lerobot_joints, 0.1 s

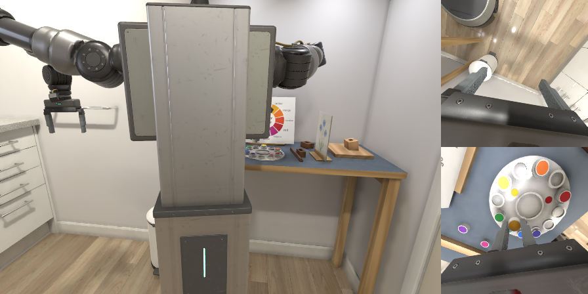R joints 103 38 -116 117 -70 1 42, 461 -263 897, 0 0 -100, -81 -58 0, 25. L joints -13 111 2 122 -70 12 127, 343 533 974, 0 0 -100, 0 100 0, 110. Torso joints 719. Base. Camera -603 3 1170, 95 -9 -28, -9 -100 0
{"right_j1.pos": 103.1, "right_j2.pos": 37.7, "right_j3.pos": -115.8, "right_j4.pos": 117.4, "right_j5.pos": -69.6, "right_j6.pos": 1.5, "right_j7.pos": 42.1, "right_grip.pos": 22, "left_j1.pos": -12.8, "left_j2.pos": 111.1, "left_j3.pos": 2.4, "left_j4.pos": 121.7, "left_j5.pos": -69.6, "left_j6.pos": 11.7, "left_j7.pos": 126.6, "left_grip.pos": 100, "t1.pos": 719.1, "forward.pos": 0.0, "left.pos": 0.0, "turn_left.pos": 0.0}

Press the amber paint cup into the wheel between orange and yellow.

{"right_j1.pos": 103.0, "right_j2.pos": 43.6, "right_j3.pos": -117.2, "right_j4.pos": 113.2, "right_j5.pos": -69.8, "right_j6.pos": 1.7, "right_j7.pos": 32.2, "right_grip.pos": 13, "left_j1.pos": -12.9, "left_j2.pos": 111.1, "left_j3.pos": 2.4, "left_j4.pos": 121.6, "left_j5.pos": -69.6, "left_j6.pos": 11.7, "left_j7.pos": 126.6, "left_grip.pos": 100, "t1.pos": 719.2, "forward.pos": 0.0, "left.pos": 0.0, "turn_left.pos": 0.0}
